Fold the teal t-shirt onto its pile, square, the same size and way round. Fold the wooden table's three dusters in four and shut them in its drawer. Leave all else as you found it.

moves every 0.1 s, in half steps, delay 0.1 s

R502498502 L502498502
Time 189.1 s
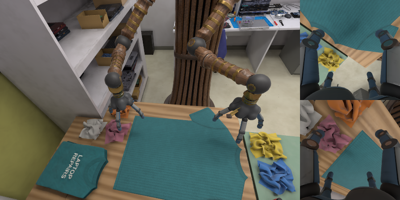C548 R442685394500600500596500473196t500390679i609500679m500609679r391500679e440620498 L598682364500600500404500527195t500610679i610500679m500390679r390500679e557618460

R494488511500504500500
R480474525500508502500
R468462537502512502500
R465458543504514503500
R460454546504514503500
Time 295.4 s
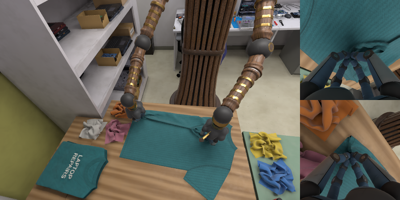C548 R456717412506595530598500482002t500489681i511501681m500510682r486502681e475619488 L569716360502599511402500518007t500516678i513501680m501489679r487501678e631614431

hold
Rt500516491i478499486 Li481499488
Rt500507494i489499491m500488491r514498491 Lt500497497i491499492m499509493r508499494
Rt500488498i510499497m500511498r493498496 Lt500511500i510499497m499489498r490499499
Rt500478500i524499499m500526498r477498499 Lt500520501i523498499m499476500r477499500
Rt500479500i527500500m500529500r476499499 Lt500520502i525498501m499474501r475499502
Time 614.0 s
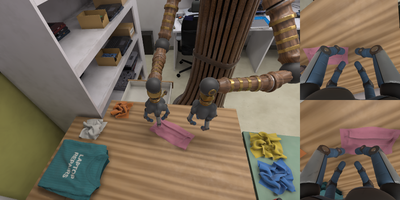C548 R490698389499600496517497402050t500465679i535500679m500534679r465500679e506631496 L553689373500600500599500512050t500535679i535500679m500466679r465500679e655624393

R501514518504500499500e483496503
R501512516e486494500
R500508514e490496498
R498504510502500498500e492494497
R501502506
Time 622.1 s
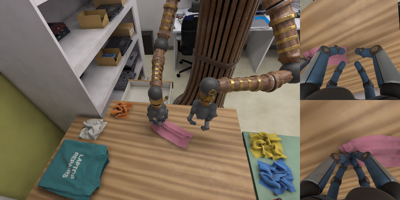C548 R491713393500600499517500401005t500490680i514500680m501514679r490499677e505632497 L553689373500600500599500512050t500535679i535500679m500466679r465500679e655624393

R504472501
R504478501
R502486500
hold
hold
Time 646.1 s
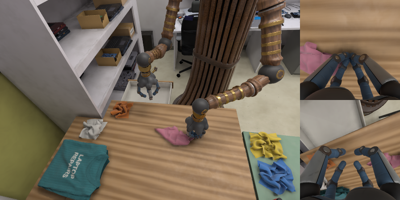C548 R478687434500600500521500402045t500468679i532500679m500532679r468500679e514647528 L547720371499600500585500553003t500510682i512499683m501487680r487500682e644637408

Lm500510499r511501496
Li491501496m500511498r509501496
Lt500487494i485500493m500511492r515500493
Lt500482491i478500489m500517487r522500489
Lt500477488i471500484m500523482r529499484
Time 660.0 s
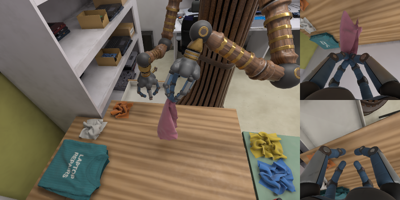C548 R478687434500600500521500402045t500468679i532500679m500532679r468500679e514647528 L514624365461582458586549515005t500508678i513496680m499484673r492496677e632614377

hold
hold
hold
hold
hold
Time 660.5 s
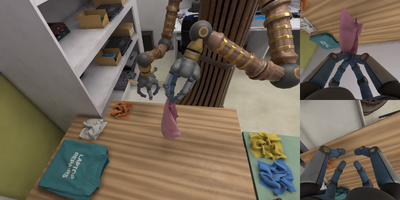C548 R478687434500600500521500402045t500468679i532500679m500532679r468500679e514647528 L514624364461582458586549515005t500508678i513496680m499484673r492496677e632614377

L499498504
hold
hold
hold
hold
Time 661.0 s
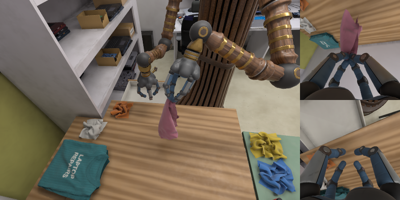C548 R478687434500600500521500402045t500468679i532500679m500532679r468500679e514647528 L514624365461582458586549515005t500508678i513496680m499484673r492496677e632614377

hold
hold
hold
hold
hold
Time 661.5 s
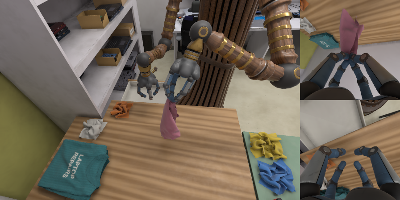C548 R478687434500600500521500402045t500468679i532500679m500532679r468500679e514647528 L514624365461582458586549515005t500508678i513496680m499484673r492496677e632614377

hold
hold
hold
hold
hold
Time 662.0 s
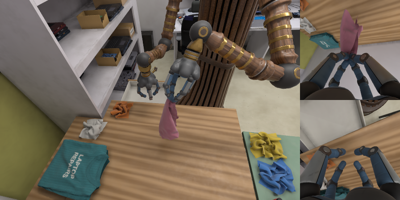C548 R478687434500600500521500402045t500468679i532500679m500532679r468500679e514647528 L514624365461582458586549515005t500508678i513496680m499484673r492496677e632614377

hold
hold
hold
hold
hold
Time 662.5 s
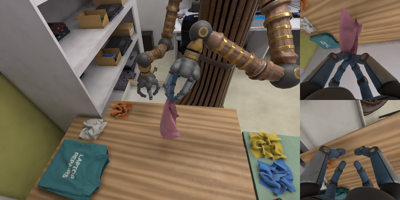C548 R478687434500600500521500402045t500468679i532500679m500532679r468500679e514647528 L514624365461582458586549515005t500508678i513496680m499484673r492496677e632614377

hold
hold
hold
hold
hold
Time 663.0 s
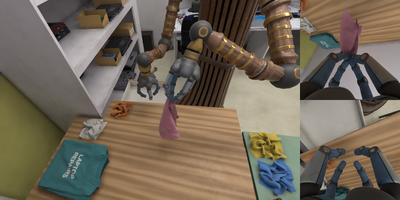C548 R478687434500600500521500402045t500468679i532500679m500532679r468500679e514647528 L514624365461582458586549515005t500508678i513496680m499484673r492496677e632614377

hold
hold
hold
hold
hold
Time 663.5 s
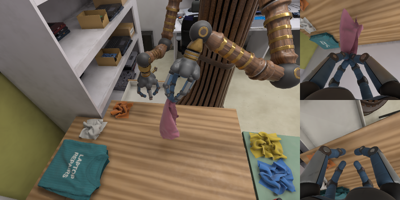C548 R478687434500600500521500402045t500468679i532500679m500532679r468500679e514647528 L514624365461582458586549515005t500508678i513496680m499484673r492496677e632614377

hold
hold
hold
hold
hold
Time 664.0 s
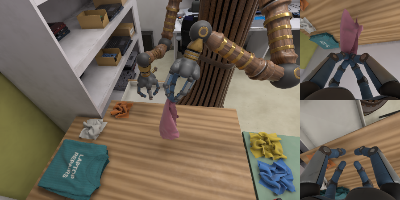C548 R478687434500600500521500402045t500468679i532500679m500532679r468500679e514647528 L514624365461582458586549515005t500508678i513496680m499484673r492496677e632614377

hold
hold
L477502515502500500500
L453506525506502501500
L445510530506502501500e448494494
L447512530506502501500
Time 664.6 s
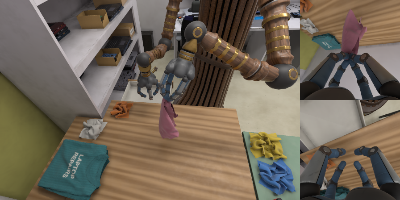C548 R478687434500600500521500402045t500468679i532500679m500532679r468500679e514647528 L507625368460583461586548516005t500508679i513496680m499484673r492496677e627614377

L449512530508502501500
L451514529510502502500
L455518529510502502500
L459520528508502501500
L466524525508504501500
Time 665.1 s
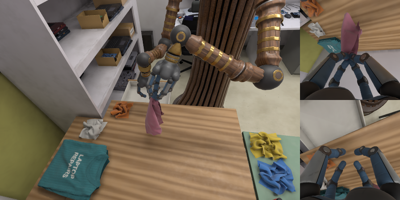C548 R478687434500600500521500402045t500468679i532500679m500532679r468500679e514647528 L493630375460586469586547519005t500508679i513496680m499484673r492496677e614614377

L472526522510504502500e484508510
L480528521512502504500e494510511
L489532518510502502500
L499536516508502499500
L510540512509502495500
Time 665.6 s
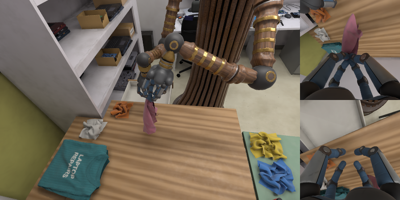C548 R478687434500600500521500402045t500468679i532500679m500532679r468500679e514647528 L487639381459588478587545521005t500508679i513496680m499484673r492496677e611617381

L521546509507500493500
L530552505505500493500
L538556504507500493500e532520517
L542558501507500493500
L544558501506502491500
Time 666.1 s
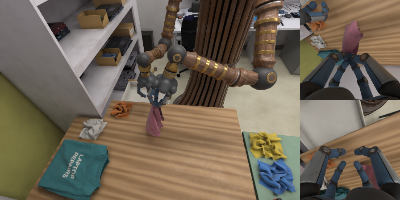C548 R478687434500600500521500402045t500468679i532500679m500532679r468500679e514647528 L495654382465592484589538523004t500508679i513496680m499484673r492496677e617623386

L542556503506500491500
L542554501506498491500
L542552501506500491500e528510515
L542550501506500491500e527508510
L545550499504498490500e526510514
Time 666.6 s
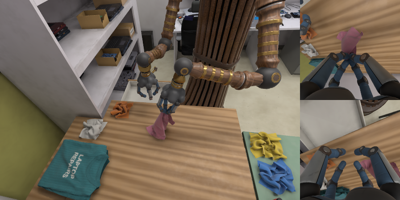C548 R478687434500600500521500402045t500468679i532500679m500532679r468500679e514647528 L507670382472595489592530525004t500508679i513496680m499484673r492496677e627629392

L547550499504498490500e526510516
L547548499506498491500e528508515
L549548500506498491500
L549546498504498490500
L549544498504498490500
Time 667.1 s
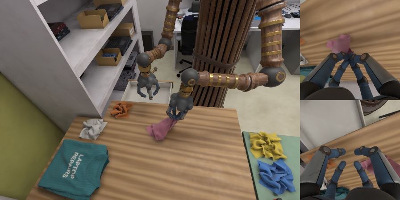C548 R478687434500600500521500402045t500468679i532500679m500532679r468500679e514647528 L520684381480598493594521528004t500508678i513496680m499484673r492496677e636632397

L549542500504500490500
L549540500503500492500
L549538500503498492500
L548536502503498492500
L548534502503498492500
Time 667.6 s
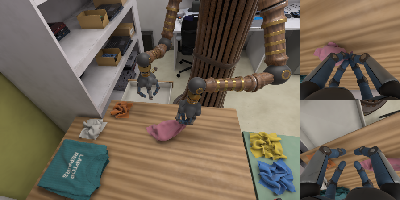C548 R478687434500600500521500402045t500468679i532500679m500532679r468500679e514647528 L534696380487599496595514530004t500508678i513496680m499484673r492496677e645633401

L549534500503498494500
L549532500501498494500
L548530502501498494500
L546528501503498494500
L546526501503498494500
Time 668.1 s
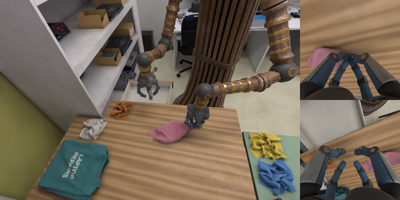C548 R478687434500600500521500402045t500468679i532500679m500532679r468500679e514647528 L548706379492600498595508532004t500508678i513496680m499484673r492496677e654633405

L546524501501498494500
L544522501501498494500
L542522501501498494500
L540520502503498496500
L538518502503498496500
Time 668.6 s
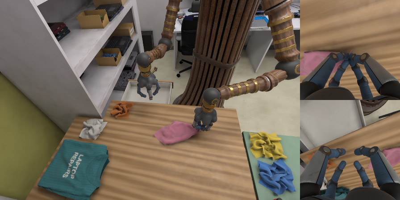C548 R478687434500600500521500402045t500468679i532500679m500532679r468500679e514647528 L560713379497600499594503533004t500508678i513496680m499484673r492496677e662631407

L538516500501498496500
L532514503501500496500
L520506503
hold
hold
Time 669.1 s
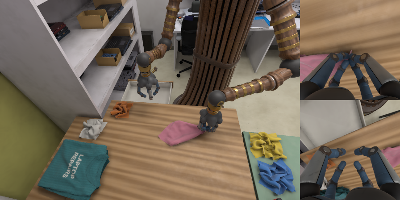C548 R478687434500600500521500402045t500468679i532500679m500532679r468500679e514647528 L568717379499600500594501534004t500508678i513496680m499484673r492496677e667630409

hold
L490486500
L480474497500498502500
L474468496
L472466496497500504500
L472464496
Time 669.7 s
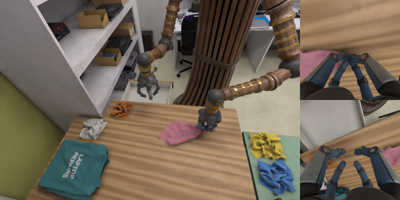C548 R478687434500600500521500402045t500468679i532500679m500532679r468500679e514647528 L565712378499600500594501535004t500508678i513496680m499484673r492496677e665630407

L471464493497500504500
L469462493497500504500
L469460491497500504500
L467460491499500504500
L467460491499500504500
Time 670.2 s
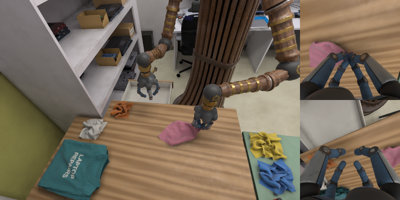C548 R478687434500600500521500402045t500468679i532500679m500532679r468500679e514647528 L556702375495600498594505535004t500508678i513496680m499484673r492496677e660630404

L465458488497500506500
L464456486497500506500
L464456484497500504500
L462456482497498506500
L459452479497496506500
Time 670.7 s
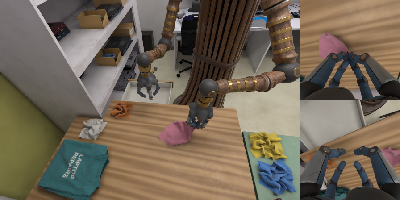C548 R478687434500600500521500402045t500468679i532500679m500532679r468500679e514647528 L546691371492600497593509535004t500508678i513496680m499484673r492496677e653629399

L455448475495494505500
L450444470495494507500
L449444467495494507500e458478461
L451444468495494507500
L453446466495494507500
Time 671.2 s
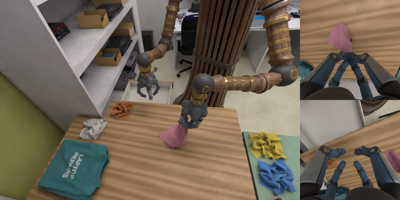C548 R478687434500600500521500402045t500468679i532500679m500532679r468500679e514647528 L533677363487599493591515539004t500508678i513496680m499484673r492496677e642626391

L458452471495494507500
L463460476495494507500
L476472484495494507500
L489486494497490506500
L500506510500486500500
